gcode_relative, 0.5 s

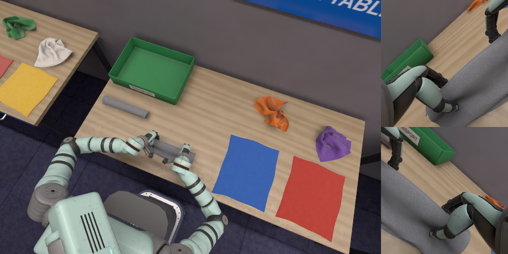R 468 -76 34, 0 14 -99, 100 0 0, 33, tips 13 6 105, 19 52 106, 4 51 105. L 467 84 34, 0 -14 -99, -100 0 0, 32, tips 11 -6 104, 19 -50 107, 4 -51 105. Base. Camera 247 -209 1122, 31 13 -94, 39 -92 0

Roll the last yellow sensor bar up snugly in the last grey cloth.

T1 G91 G1 X18.9 Y-5.3 Z53.8 A0.0 B0.1 C-0.1 S18.2
T1 M100 (index) 0.7 -0.9 -0.5
T1 M100 (middle) -0.3 -0.9 -0.2
T2 G91 G1 X18.1 Y-4.5 Z53.3 A0.0 B0.0 C0.0 S16.8
